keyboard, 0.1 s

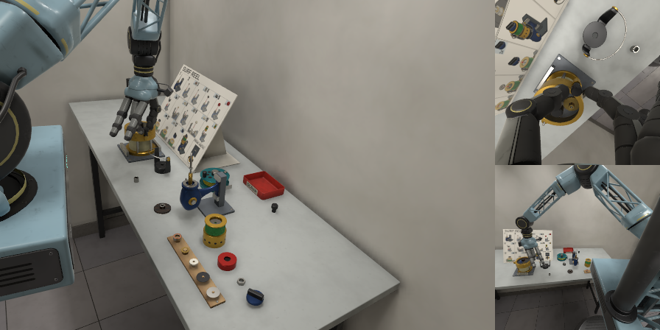R -297 477 1105, 0 100 0, -38 0 -93, 25, tips 0 -26 176, 30 125 157, 0 23 178, -30 119 162. Camera 603, 5 47 88, 99 -11 0

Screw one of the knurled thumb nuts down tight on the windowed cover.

> a1 e1 x2 thumb 0 1 0 middle 0 -2 0
